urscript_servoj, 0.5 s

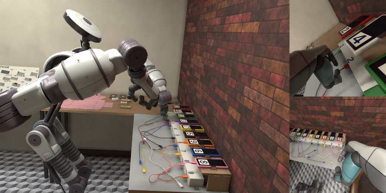R joints 146 100 -94 115 -68 94 -141, 450 -490 418, -35 49 -80, 90 -6 -43, 9, tips 24 37 133, 26 79 135, 8 54 93. L joints 123 40 -127 105 -109 94 -23, 669 308 41, -1 5 -100, -1 -100 -5, 4, tips 24 -41 133, 26 -76 136, 9 -54 92. Torso joints 462. Base. Camera 435 -1366 707, 4 96 -28, 100 -2 6
servoj([2.5458, 1.7422, -1.6437, 1.9997, -1.1818, 1.6424, -2.4598]) # right
rq_move(236) # right
set_thumb([0.024, 0.037, 0.133]) # right
set_index([0.026, 0.079, 0.135]) # right
set_middle([0.008, 0.054, 0.093]) # right
servoj([2.1495, 0.6980, -2.2249, 1.8307, -1.8979, 1.6367, -0.4053]) # left
rq_move(247) # left
set_thumb([0.024, -0.041, 0.133]) # left
set_index([0.026, -0.076, 0.136]) # left
set_middle([0.009, -0.054, 0.092]) # left
set_torso([0.462])
set_base([0.000, 0.000, 0.0000])

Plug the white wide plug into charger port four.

servoj([2.5446, 1.7413, -1.6455, 1.9964, -1.1826, 1.6412, -2.4627]) # right
set_index([0.026, 0.080, 0.135]) # right
set_middle([0.008, 0.054, 0.092]) # right
servoj([2.2276, 0.7220, -2.1736, 1.9868, -1.7452, 1.7692, -0.2329]) # left
rq_move(248) # left
set_middle([0.009, -0.054, 0.093]) # left
